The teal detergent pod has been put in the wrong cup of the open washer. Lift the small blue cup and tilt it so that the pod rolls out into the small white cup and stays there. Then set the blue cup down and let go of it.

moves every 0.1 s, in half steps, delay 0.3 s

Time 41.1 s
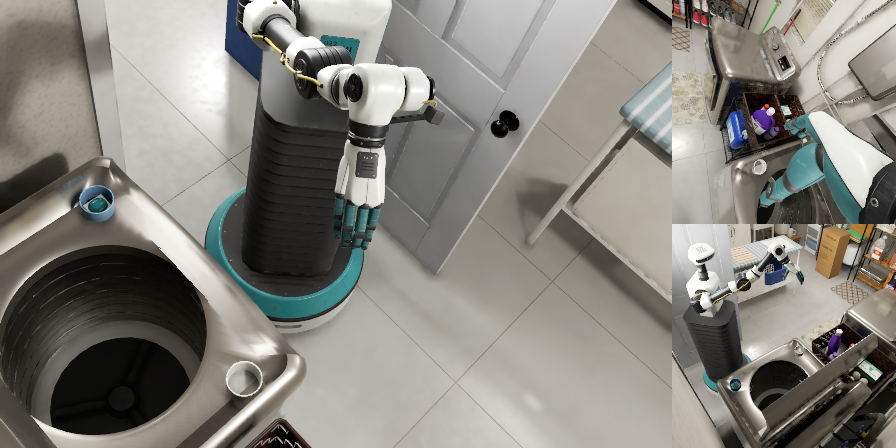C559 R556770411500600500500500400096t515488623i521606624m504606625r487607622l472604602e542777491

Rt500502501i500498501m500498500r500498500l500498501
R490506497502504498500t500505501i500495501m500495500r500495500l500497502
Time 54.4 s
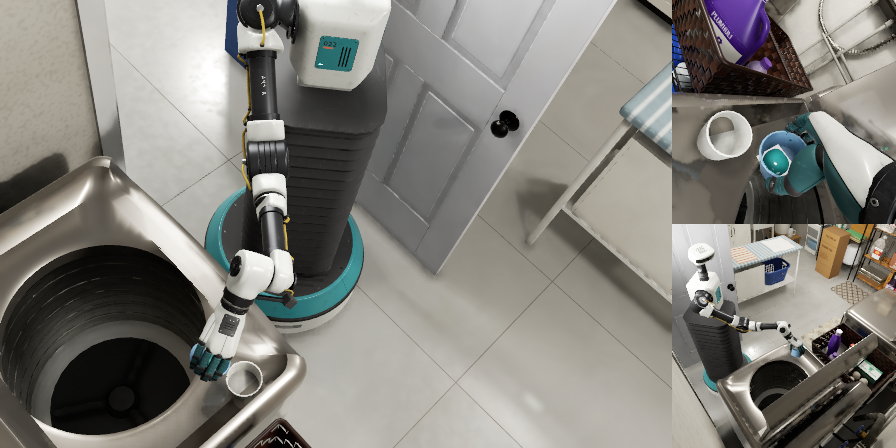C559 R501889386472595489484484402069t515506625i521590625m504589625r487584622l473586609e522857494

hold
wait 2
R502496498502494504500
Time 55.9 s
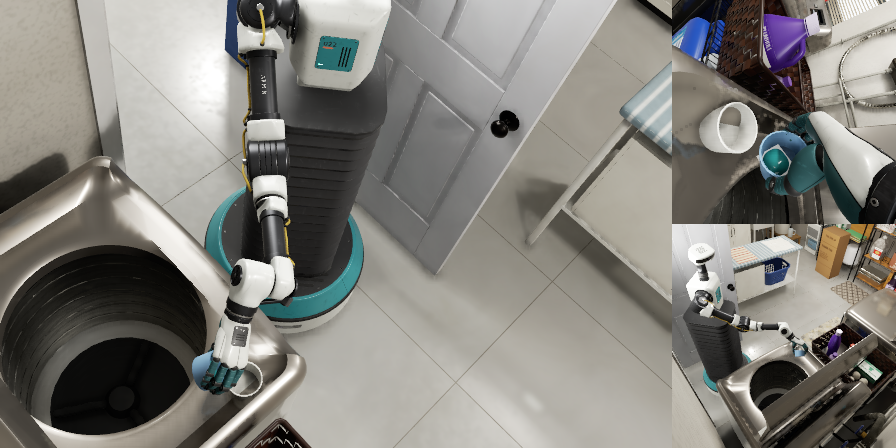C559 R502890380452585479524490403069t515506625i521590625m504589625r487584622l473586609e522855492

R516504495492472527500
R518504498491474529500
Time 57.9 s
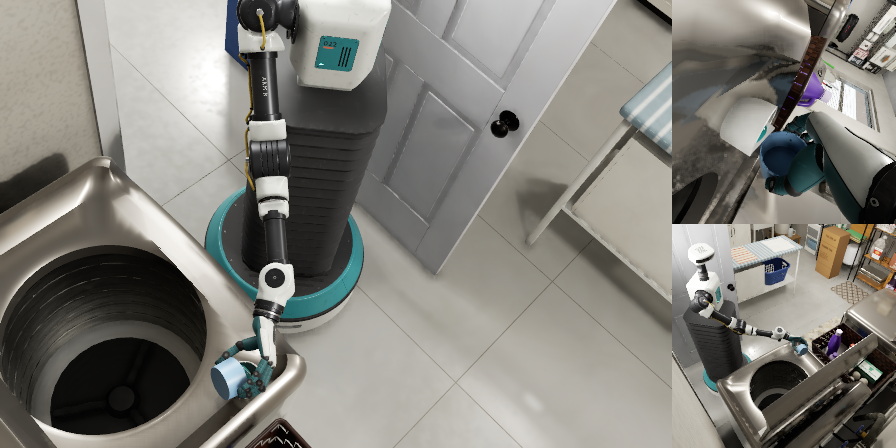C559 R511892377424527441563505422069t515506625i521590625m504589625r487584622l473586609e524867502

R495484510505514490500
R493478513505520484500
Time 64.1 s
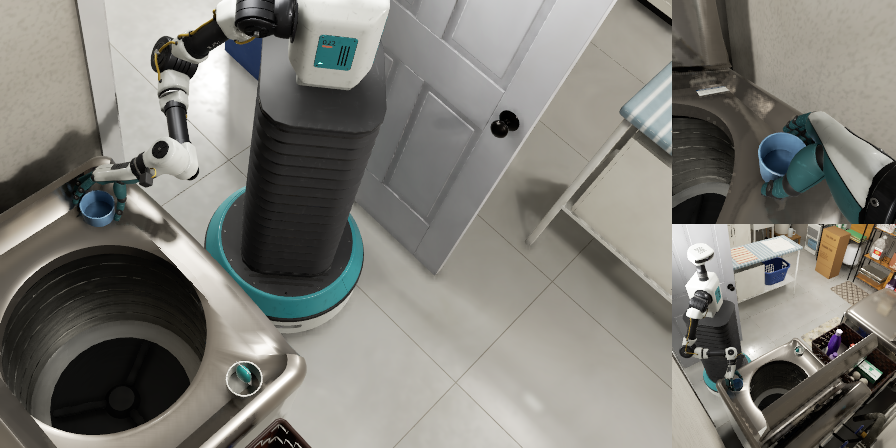C559 R426904481469583454406479526096t517490623i521605624m504604625r487601622l473599605e462875577

R527432484500492500500
R536426475500484500500l500501500
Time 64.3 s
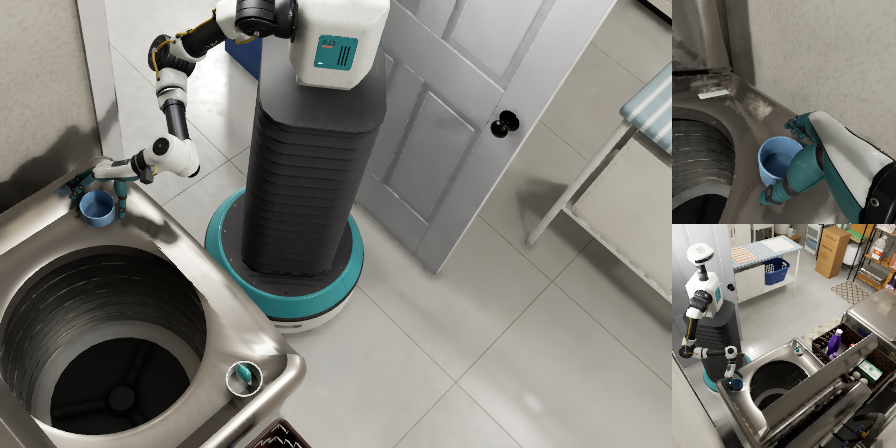C559 R427899482469583454406479526096t516488623i521606624m504606625r487605622l472602604e460873576

R543432470500482502500l501500501
R545440466500482502500l501500500
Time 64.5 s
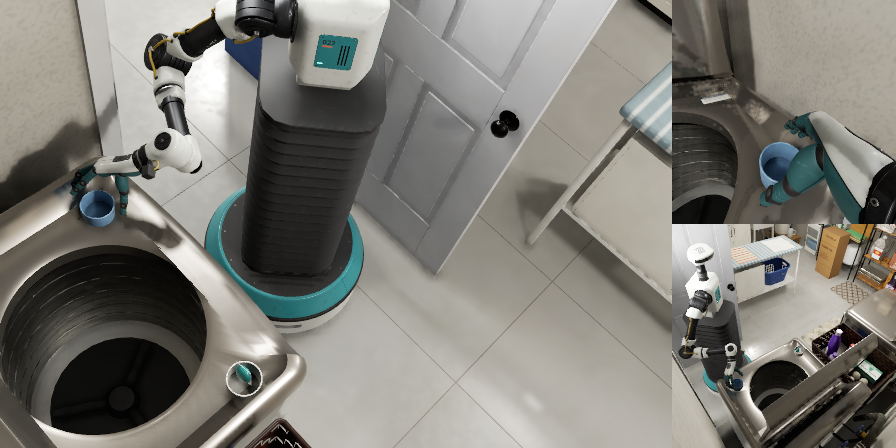C559 R429893480470583454405479524096t516487623i521606624m504606625r487607622l472604602e458872575

R545450464500486500500
R541458465500488500500l499501499
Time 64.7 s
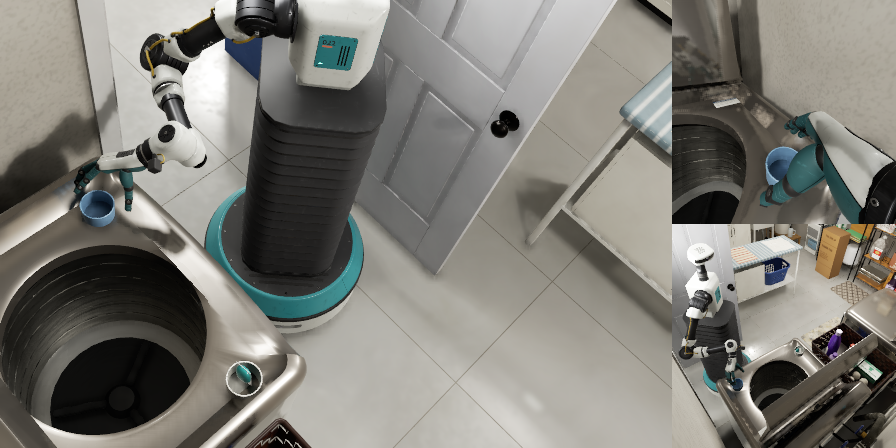C559 R433886477473583452404479518096t516487623i521606624m504606625r487607622l472604602e458872572

R537468469l499502499
R528476476
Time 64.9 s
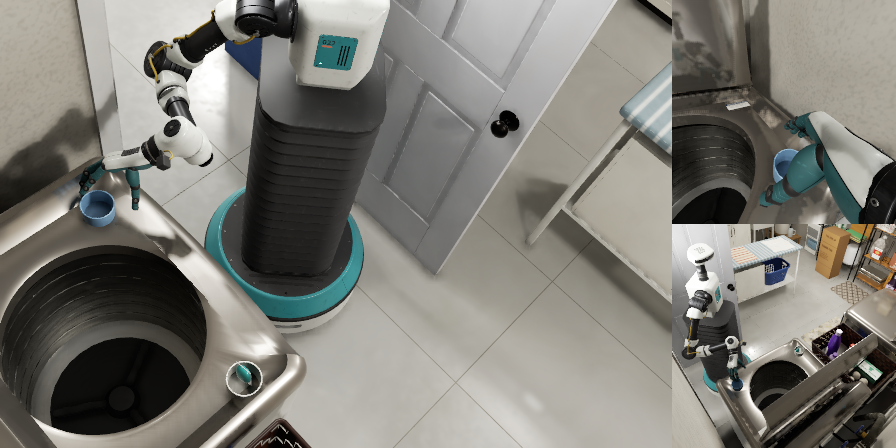C559 R437881474475583450403479513096t516487623i521606624m504606625r487607622l473603603e462876568

R519486486
hold
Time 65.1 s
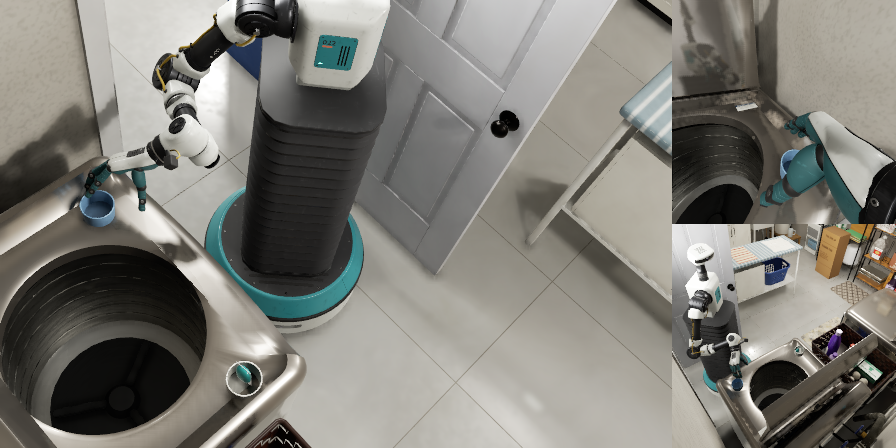C559 R440878471476583450403479510096t516487623i521606624m504606625r487607622l473602604e465879565

hold
hold
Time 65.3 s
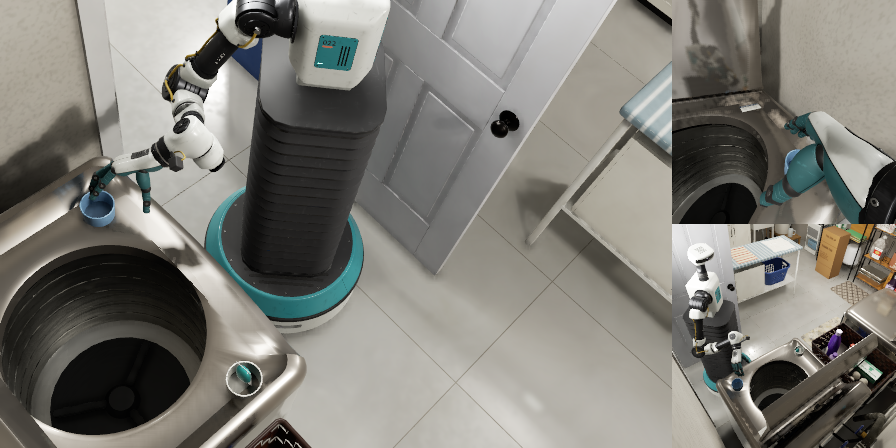C559 R443876469477583450403479510096t516487623i521606624m504606625r487607622l472604602e472883559

hold
hold
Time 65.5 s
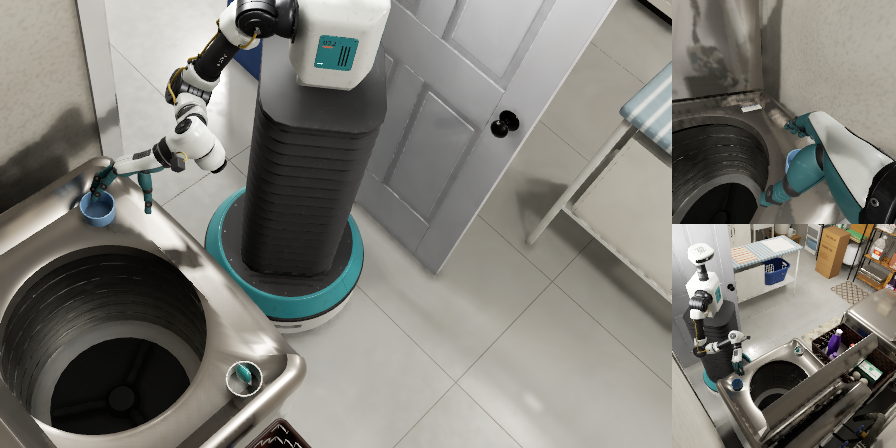C559 R443876469476583450403479510096t516487623i521606624m504606625r487607622l472604602e473884559

R504498496
hold
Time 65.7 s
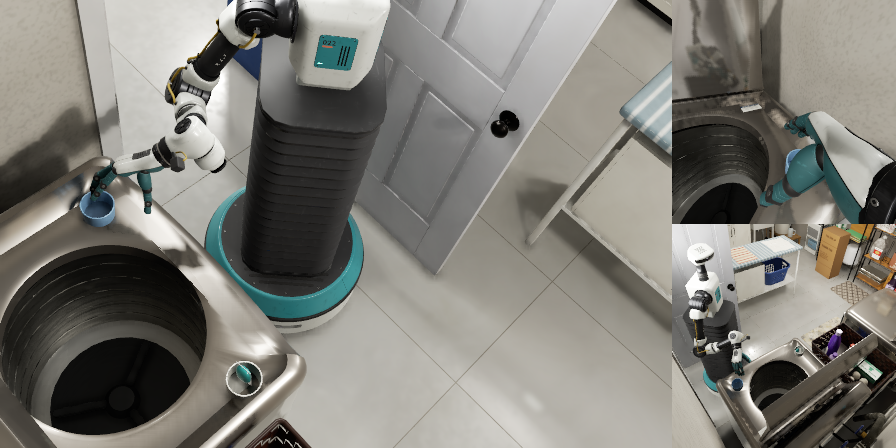C559 R443876469477583450403479510096t515487623i521606624m504606625r487607622l472604602e473884559

hold
hold
hold
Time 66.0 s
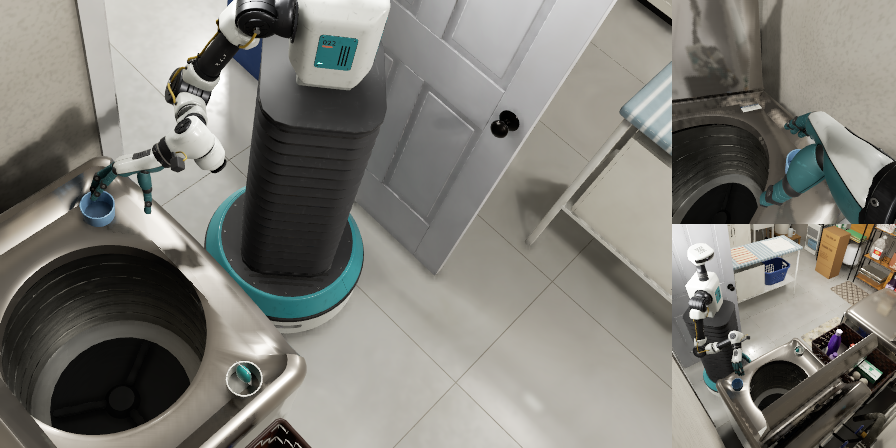C559 R443876469477583450403479510096t515487623i521606624m504606625r487607622l472604602e473884559

hold
hold
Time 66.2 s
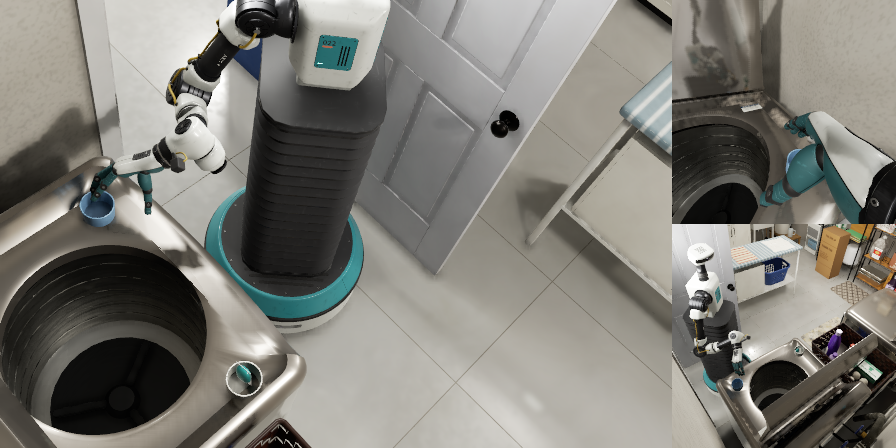C559 R443876469477583450403479510096t515487623i521606624m504606625r487607622l472604602e473884558

hold
hold
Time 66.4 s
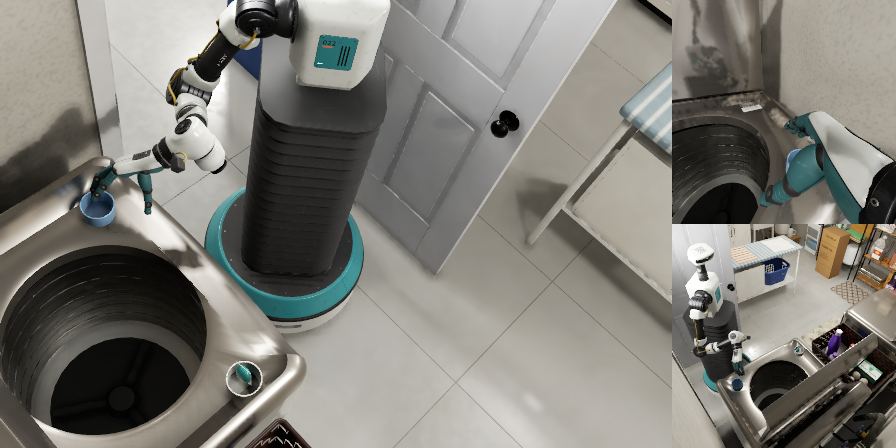C559 R443876469477583450403479510096t515487623i521606624m504606625r487607622l472604602e473884558

hold
hold
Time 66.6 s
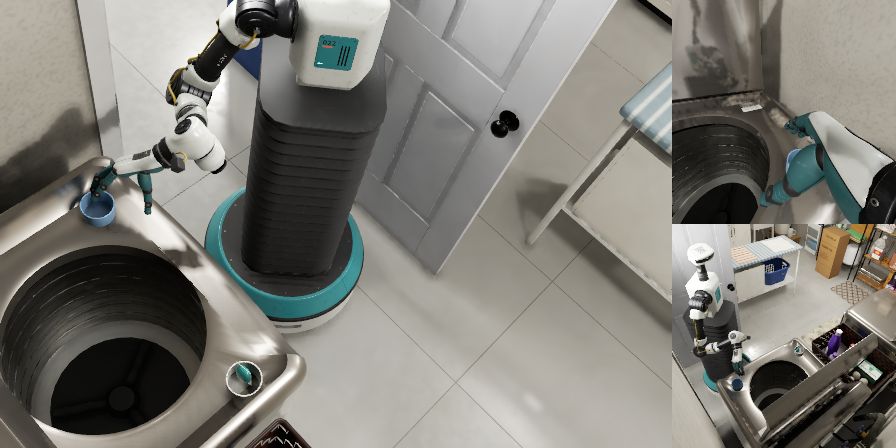C559 R443876469477583450403479510096t515487623i521606624m504606625r487607622l472604602e473884558

hold
hold
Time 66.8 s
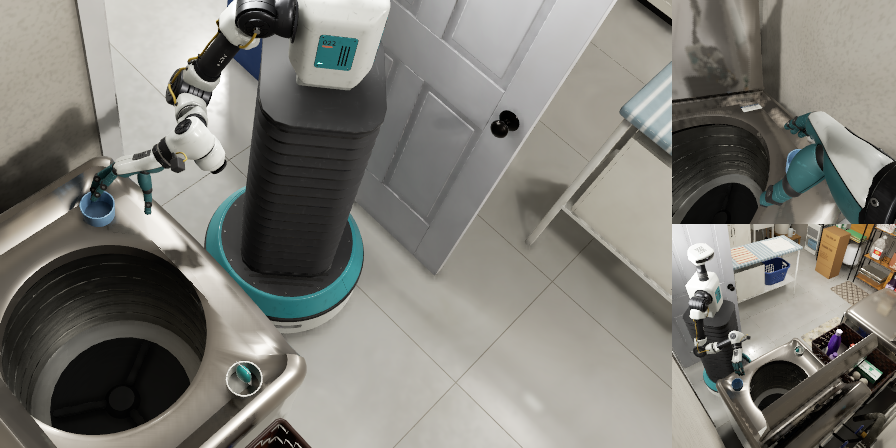C559 R443876469477583450403479510096t515487623i521606624m504606625r487607622l472604602e473884558

hold
hold
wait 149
done
